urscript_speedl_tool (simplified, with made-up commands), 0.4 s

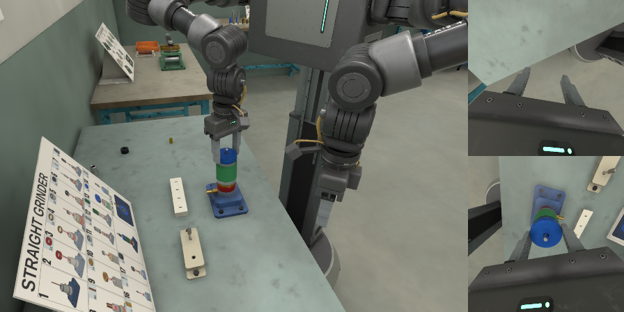R -13 441 671, 0 100 0, -75 0 -66, 58. L 198 426 445, 0 100 0, 39 0 92, 62. Base. Camera 607, 1 55 83, 100 -2 0

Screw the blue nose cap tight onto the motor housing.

right: speedl(in_tool([0.000, 0.000, 0.001, -0.01, 0.00, 2.07]), a=5)
right: rq_move(139)
left: speedl(in_tool([0.000, 0.000, 0.000, 0.00, 0.00, 0.00]), a=5)
left: rq_move(112)
set_base([0.000, 0.000, 0.000])
